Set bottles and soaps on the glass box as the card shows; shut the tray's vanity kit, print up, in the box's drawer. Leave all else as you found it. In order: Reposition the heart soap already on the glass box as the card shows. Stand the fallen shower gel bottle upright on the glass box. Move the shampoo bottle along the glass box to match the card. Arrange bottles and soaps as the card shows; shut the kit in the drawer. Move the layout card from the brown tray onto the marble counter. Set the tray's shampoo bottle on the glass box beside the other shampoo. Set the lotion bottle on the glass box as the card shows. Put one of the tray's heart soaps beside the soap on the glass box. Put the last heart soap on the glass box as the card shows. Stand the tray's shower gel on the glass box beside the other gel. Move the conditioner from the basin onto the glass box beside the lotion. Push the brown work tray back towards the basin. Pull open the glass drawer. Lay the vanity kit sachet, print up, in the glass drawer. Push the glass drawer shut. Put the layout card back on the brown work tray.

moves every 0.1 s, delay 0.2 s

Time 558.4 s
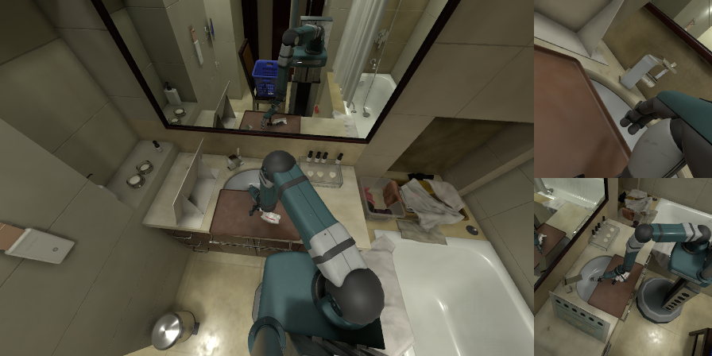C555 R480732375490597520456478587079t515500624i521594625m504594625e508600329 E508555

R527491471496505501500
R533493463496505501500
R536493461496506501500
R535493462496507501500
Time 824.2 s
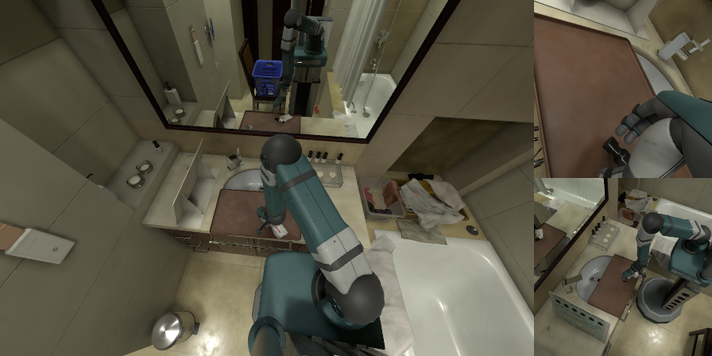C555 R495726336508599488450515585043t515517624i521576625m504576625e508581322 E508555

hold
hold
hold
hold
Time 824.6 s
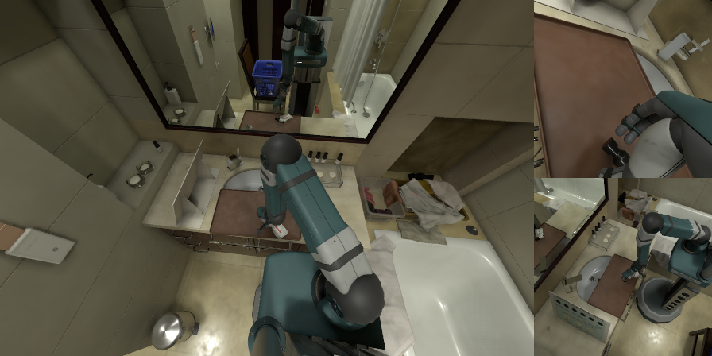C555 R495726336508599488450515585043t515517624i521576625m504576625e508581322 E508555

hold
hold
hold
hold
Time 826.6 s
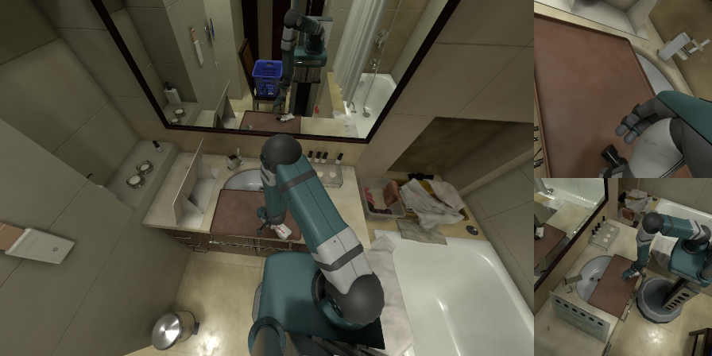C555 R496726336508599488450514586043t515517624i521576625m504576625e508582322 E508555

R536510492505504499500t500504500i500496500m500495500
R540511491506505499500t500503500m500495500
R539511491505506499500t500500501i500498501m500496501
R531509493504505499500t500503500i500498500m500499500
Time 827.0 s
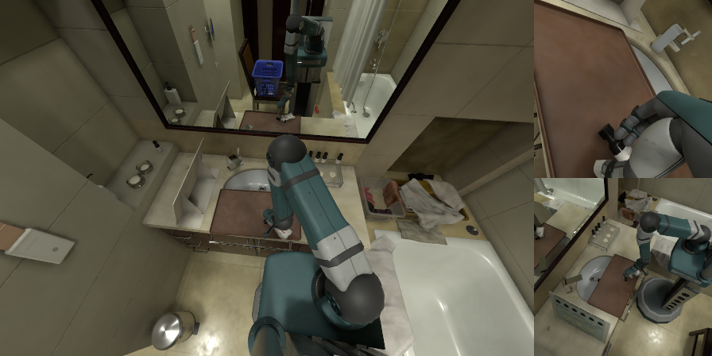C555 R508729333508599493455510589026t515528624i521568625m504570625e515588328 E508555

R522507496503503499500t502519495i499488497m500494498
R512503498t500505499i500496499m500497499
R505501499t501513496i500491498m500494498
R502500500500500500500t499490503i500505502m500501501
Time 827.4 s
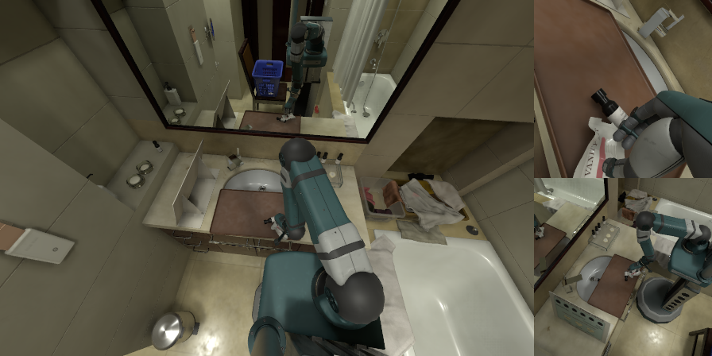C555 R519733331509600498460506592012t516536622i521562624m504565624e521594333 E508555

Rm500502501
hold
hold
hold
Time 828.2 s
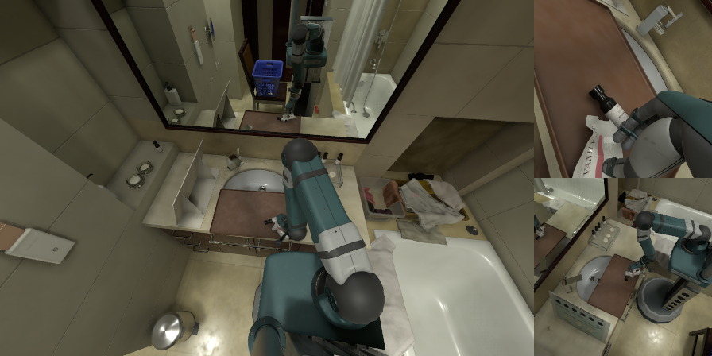C555 R520734331509600498461505592022t515528625i521565625m504565625e522595333 E508555

R503512501500501500500
R503508501
hold
R500500500
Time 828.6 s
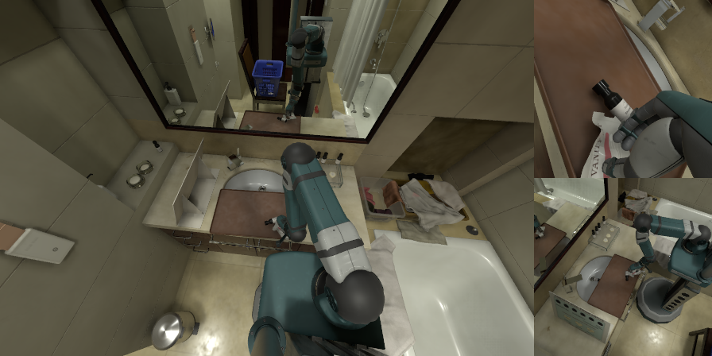C555 R521738331509600498462505592022t515528625i521565625m504565625e522601334 E508555

hold
hold
hold
R500500500
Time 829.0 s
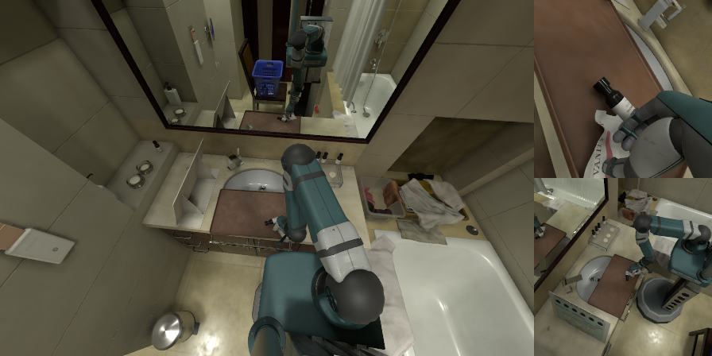C555 R521739331509600498462505592022t515528625i521565625m504565625e522601334 E508555

R499502500
R499503500
R500503500
R500504499
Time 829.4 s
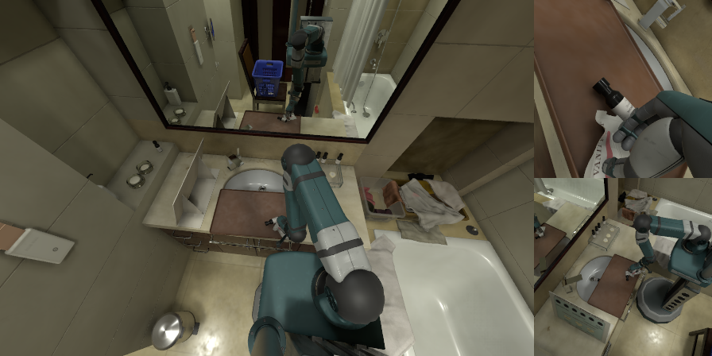C555 R520739331508600498462505592022t515528625i521565625m504565625e522602335 E508555

R500505499i501500500
Rt500500499i501501500
R501504499
Rt500501499
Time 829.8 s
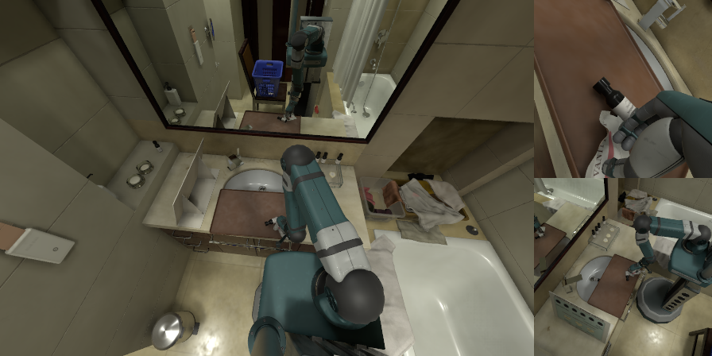C555 R520740331508600498462505593022t515527625i521564625m504565625e522602335 E508555

Ri501502501
Rt500502500i500501501
Rt501507499i500498500m500498500
Rt501512498i500495499m500497499
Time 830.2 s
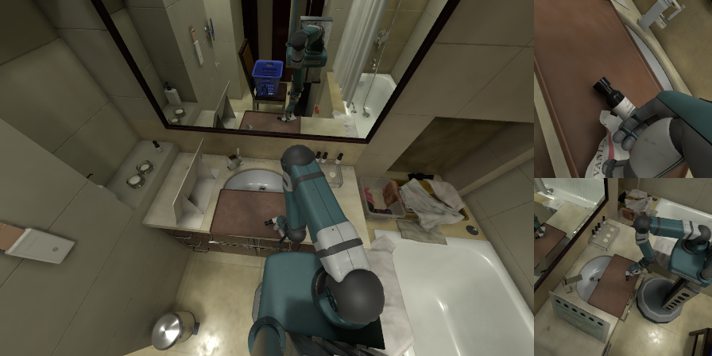C555 R520740331508600499462504593022t515527624i521564625m504565625e522602335 E508555

Rm500496499
Rt501508498
Rt501503499i500496499
Rt501502500i500497500
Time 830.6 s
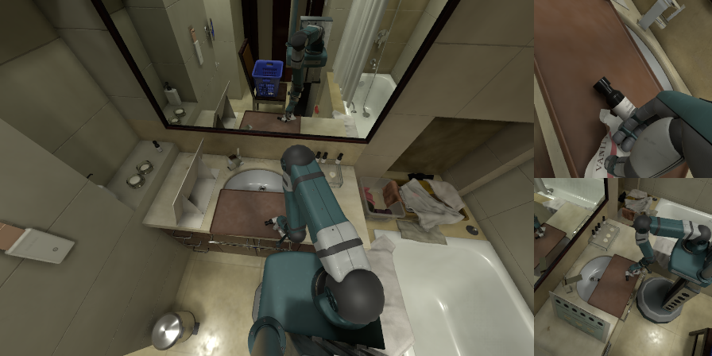C555 R520740331508600499462504593014t515534623i521564625m504563625e522602335 E508555

Rt501500500i500498500m500499500
Rt500499500i500499500
hold
hold
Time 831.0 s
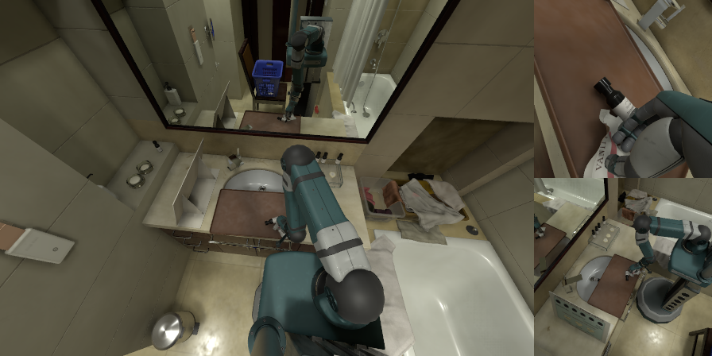C555 R520740332508600499462504593015t515533624i521563625m504563625e522602335 E508555

hold
Rt500500501
R500504498498500499500
R500503498494500498500t500499500m500500501
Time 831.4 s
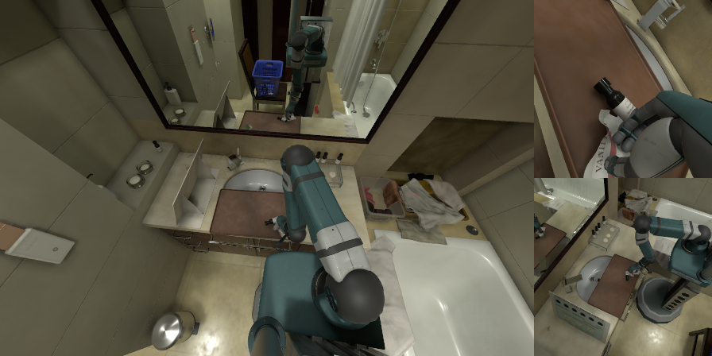C555 R520740332508600499462504593016t515532623i521563625m504563625e522602335 E508555

R500503499490500497500i500500501
R500503499490500497500
R501503498492500498500
R502504496496500499500t500499501i501502501m500502500
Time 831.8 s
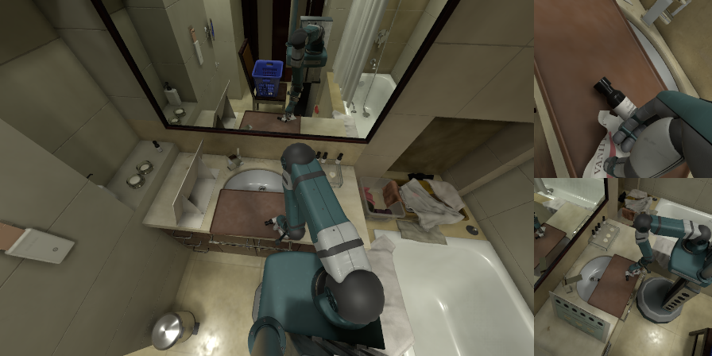C555 R520739332510599490463513592017t515530624i520563625m504562625e522598334 E508555

R502504494499500500500t500494501i501505500m500506500
R503504492501500500500t500491501i501508500m500509500
R503505493501500500500i501508500
R502504495i501507500m500506500
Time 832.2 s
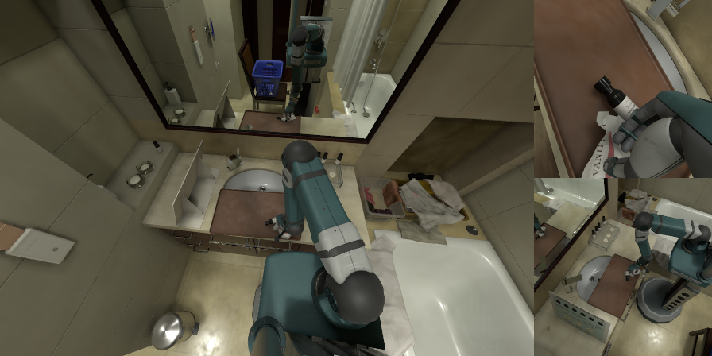C555 R520739331511599488463515592023t515528625i520566625m504566626e522597334 E508555

R501504496500500500500m500505500
R501505497502500501500i501505501
R500505497505500501500
R500505497506499502500m500503501
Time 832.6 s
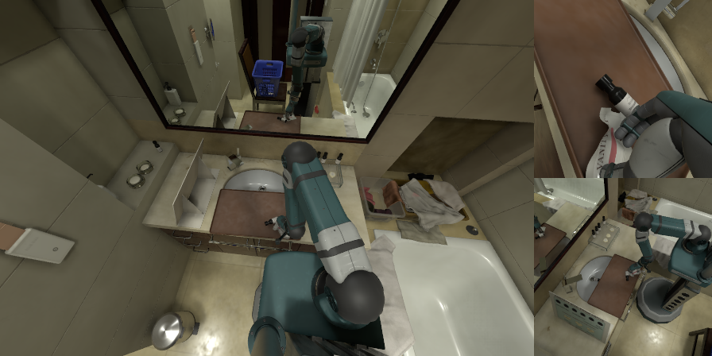C555 R521739330510599490464512592034t515522625i521571624m504571625e522599334 E508555

R500504498506499501500
R500504498503500501500
R500503499
hold
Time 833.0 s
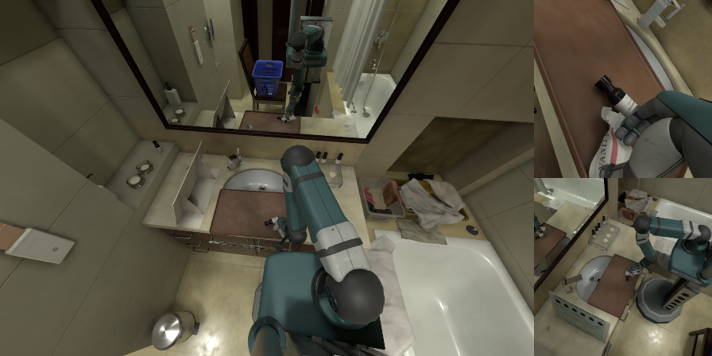C555 R521740329507600500463503593035t515522625i521572625m504573625e522604335 E508555

Ri501504501
Rt501499499m500500501
hold
Rt501505500i501499501m500496500
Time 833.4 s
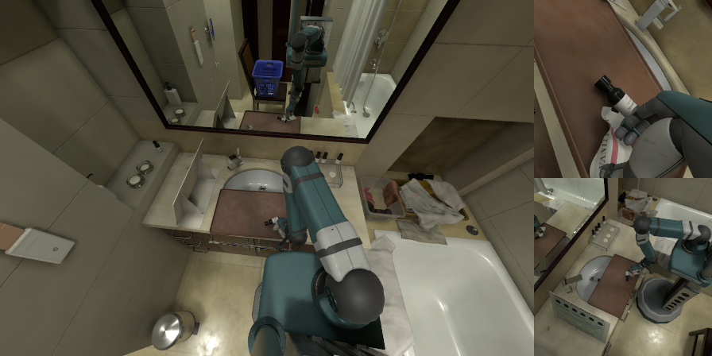C555 R521740329507600500464503593035t515522625i521572625m504574625e522604335 E508555

R499504499t500504500i500496500m500494499
R499504499i500495500
Rt499504500i500495500m500495500
Rm500495500
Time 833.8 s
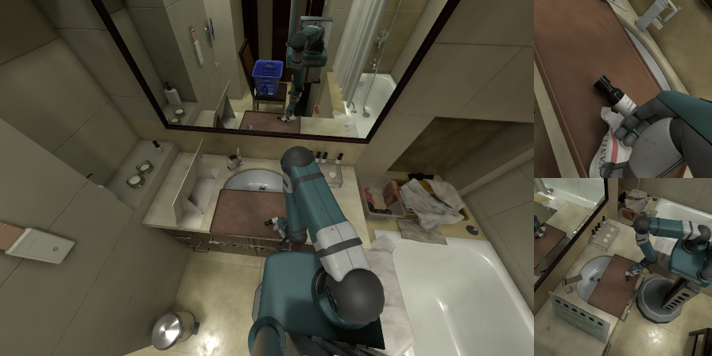C555 R521740330507600500464502593030t516525624i521571625m504570625e522604335 E508555

Ri501495500
Rt500504500i501494500m500494500
Rt500504500
Rt500505500i500493499m500494499
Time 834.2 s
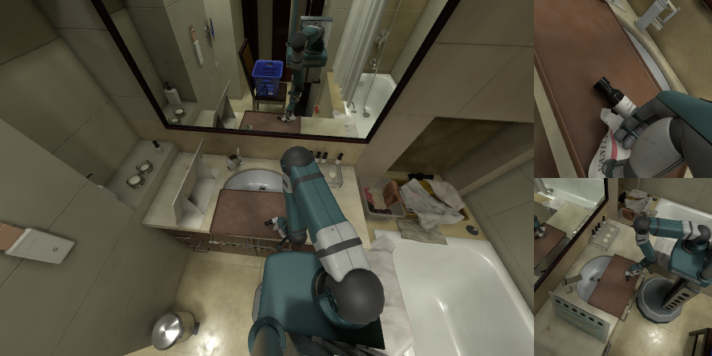C555 R520740330506600501464502593024t515528624i521568626m504567626e522604335 E508555

Rt500505500i500492499m500493499
Rt500505500m500493499
R501504497t500506499m500494499
Rt500506499i500492499m500494499
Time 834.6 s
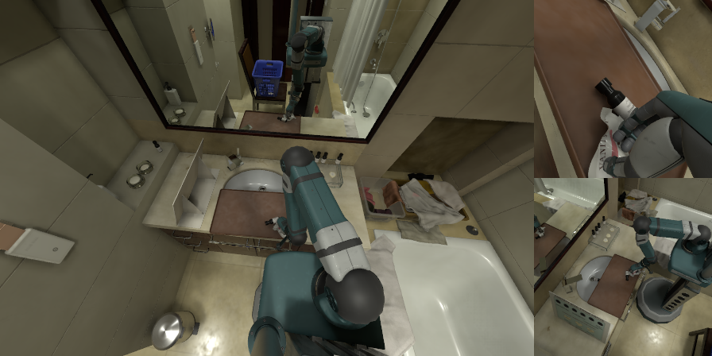C555 R520740330506600501464502593017t515531625i521566626m504562626e522604335 E508555

Rt500506500m500494500
Rt500505500i500491499
Rt500501499i500491499m500493499
R501504497t500501499i500490499m500497499
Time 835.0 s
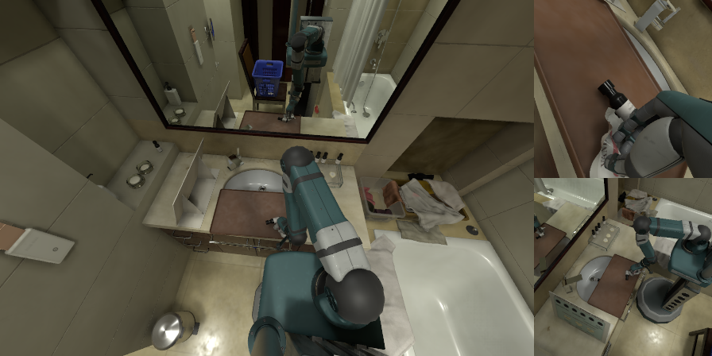C555 R520739330506600501464502593012t515534625i521565627m504557626e522604335 E508555

Ri500489499
Rt500503499i500494498m501497498
Rt501512497i500489496m501494498
Rt502520493i500485493m501491496
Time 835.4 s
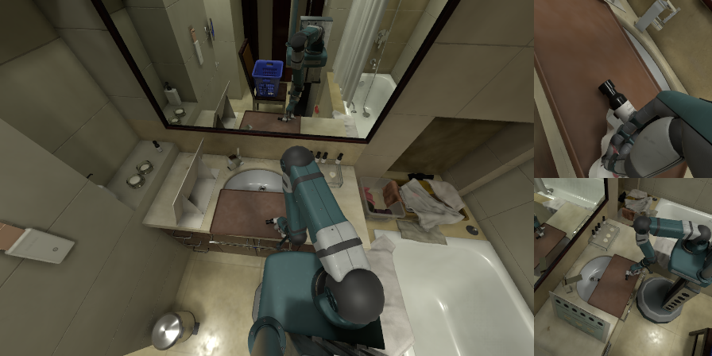C555 R520739330506600500464502593009t515533625i521560628m504555626e522603335 E508555

R501503498t503526490i499483493m501489495
hold
R500503500t502523491
hold
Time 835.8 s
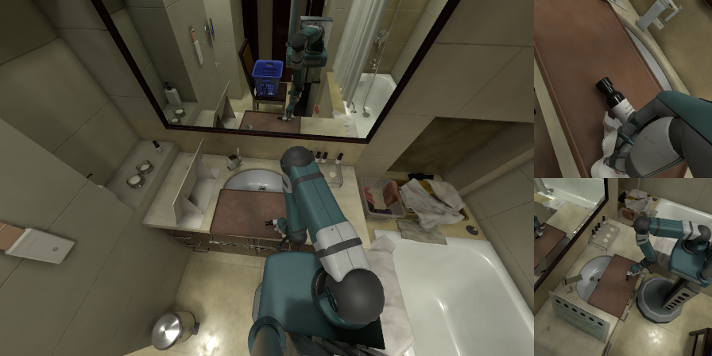C555 R521740329507600499463503593001t515538624i521555625m505552625e522604335 E508555

R500504500
hold
R500503500
hold
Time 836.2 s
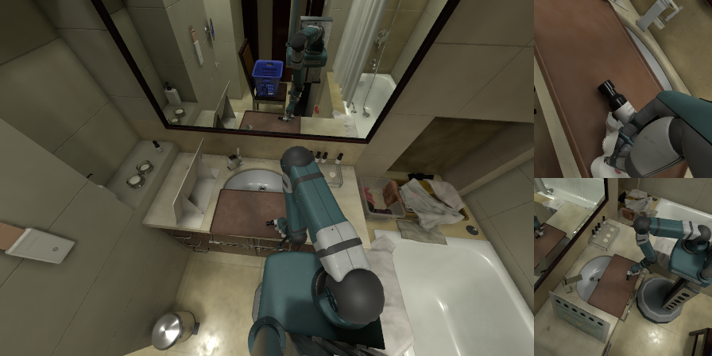C555 R520740329507600499463503593000t515538624i520554625m505552625e522604335 E508555

hold
hold
hold
hold
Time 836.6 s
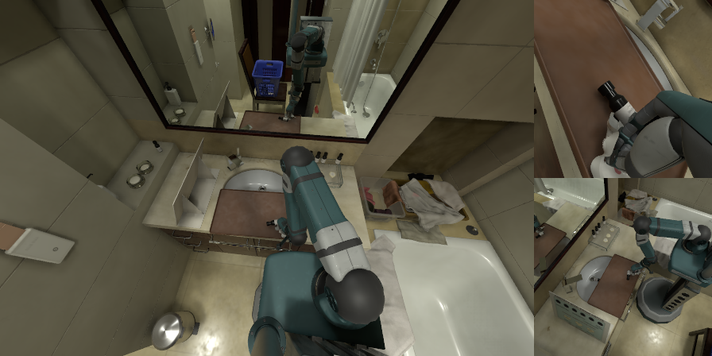C555 R521740329507600499463503593000t516538624i520554625m505552625e522604335 E508555

hold
hold
hold
hold
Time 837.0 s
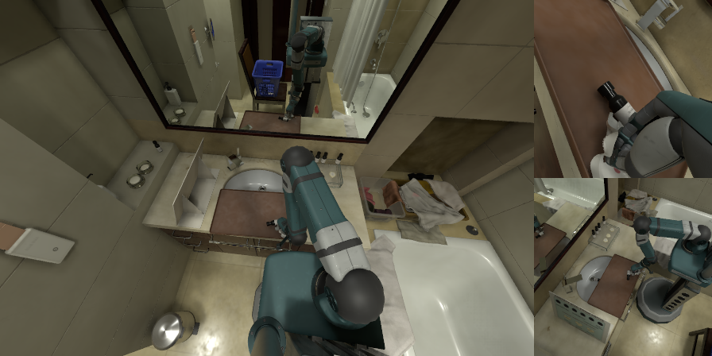C555 R521740329507600499463503593000t516538624i520554625m505551625e522604335 E508555

hold
hold
hold
R498501503498500500500
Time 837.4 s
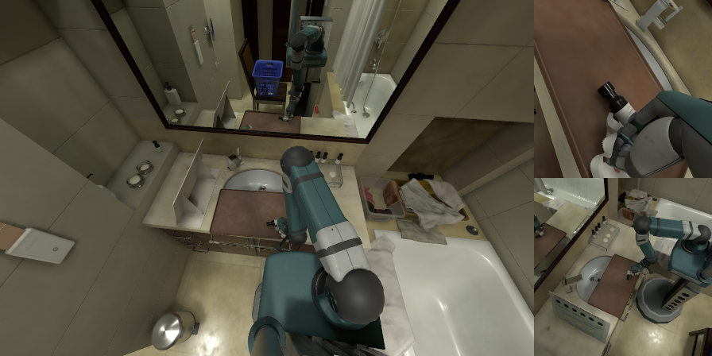C555 R520740329507600499463503593000t516538624i520554625m505551625e522604335 E508555

R496499505496500499500
R495497507495500499500
R494496507494500499500
R494496507494500499500
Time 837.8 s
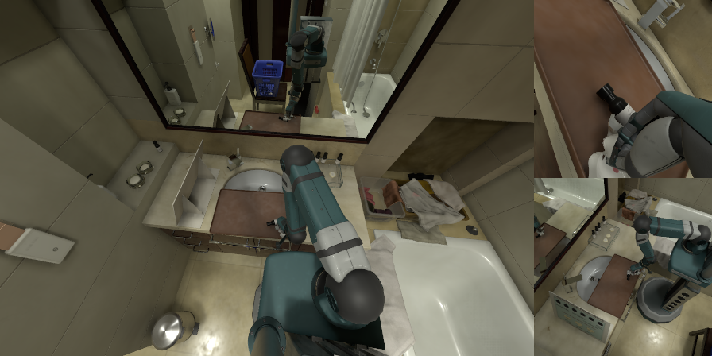C555 R519739330508600496463507593000t516538624i520554625m505551625e521600334 E508555

R495497506495500499500
R495498506495500499500
R494500506494501499500
R494500507494501499500
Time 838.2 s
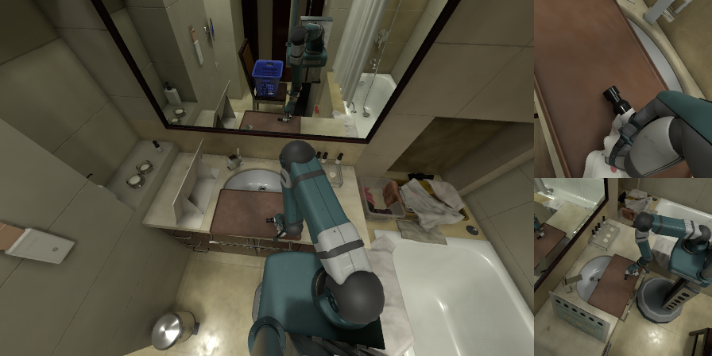C555 R517738333509599488463515592000t517538624i520555625m505550624e520595333 E508555

R495500507495500499500
R495500506495500499500
R494500506495500499500
R494500506495501499500
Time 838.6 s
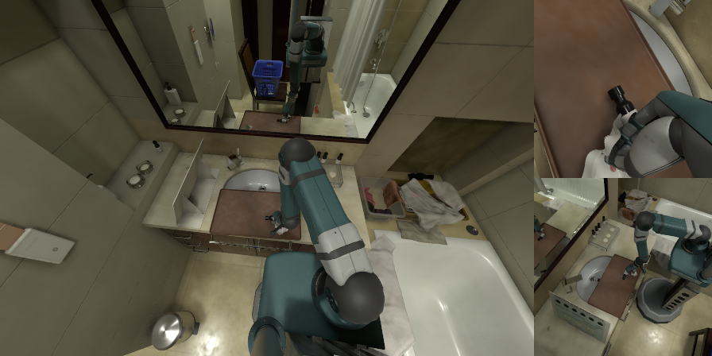C555 R515738335511597480464523591000t518538624i520555625m505550624e520592331 E508555

R494500507494501499500
R495500506494501499500
R494500507495500499500
R494500507495500499500
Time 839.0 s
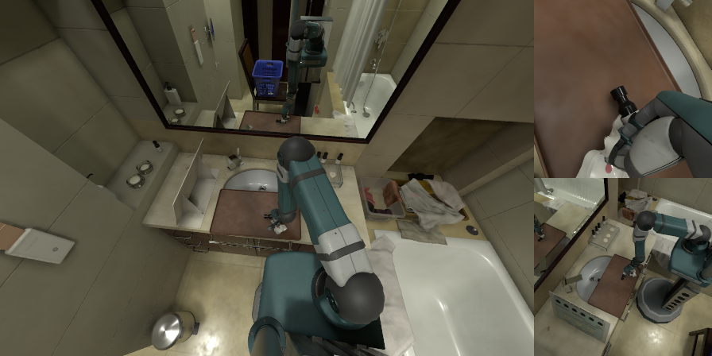C555 R513738338512595472466531589000t518538624i520555625m505550624e519591331 E508555

R494500507495500498500t500520492i500487495m500494498
R494501506495501498500t500522491i500486494m500494497
R494501506495501499500i500486494
R496501504496500499500t500523490i499486494m500494497
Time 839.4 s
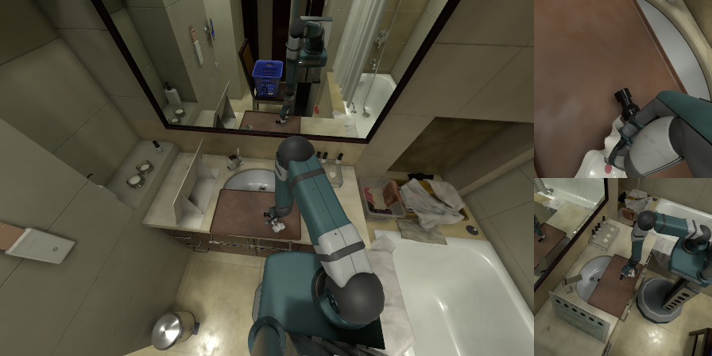C555 R510737340514593465467537587000t518538624i520554625m505549624e518590330 E508555

R498502502
hold
hold
hold
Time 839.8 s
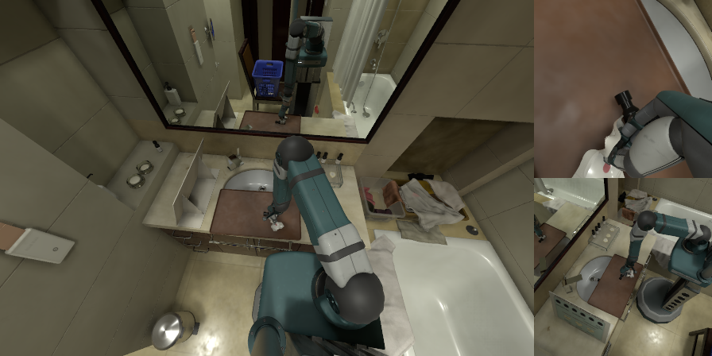C555 R509737341515591462468541585000t519538624i520554625m505546623e518590330 E508555

hold
hold
Rt499522491
Rt498516494i500490496m500499499
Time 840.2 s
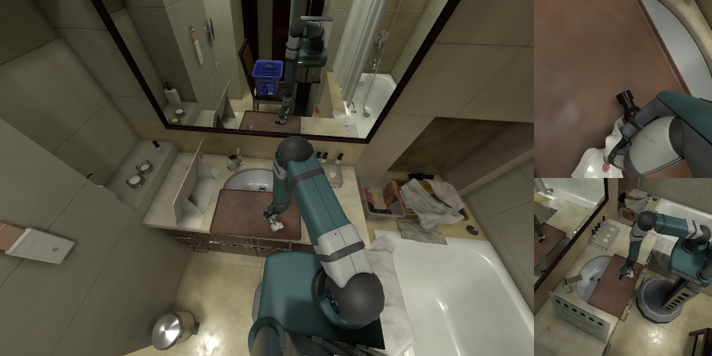C555 R509738341515591461468541585000t519538624i520554625m505546623e517590330 E508555

Rt497514496i500491497m499500500
Rt497510497i501493498m499501501
hold
Rt497511496i500491497
